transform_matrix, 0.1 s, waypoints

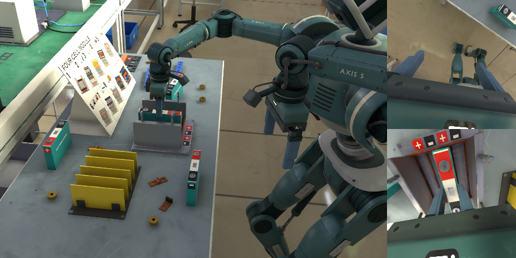R 536 -249 117, 1 0 -100, 26 97 0, 27. L 329 256 330, 0 0 -100, 0 -100 0, 110. Base. Camera 638 881 824, -16 -81 -57, -99 17 4
right matrix: -0.967 0.256 0.005 0.536 0.256 0.967 0.003 -0.249 -0.004 0.004 -1.000 0.117; gripper: 0.027
left matrix: 1.000 0.001 0.000 0.329 0.001 -1.000 0.000 0.256 0.000 0.000 -1.000 0.330; gripper: 0.110
base: 0.000 0.000 0.000

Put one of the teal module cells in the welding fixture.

right matrix: -0.967 0.256 0.006 0.536 0.256 0.967 0.002 -0.249 -0.005 0.004 -1.000 0.115; gripper: 0.001
left matrix: 1.000 0.002 0.001 0.328 0.002 -1.000 0.000 0.257 0.001 0.000 -1.000 0.330
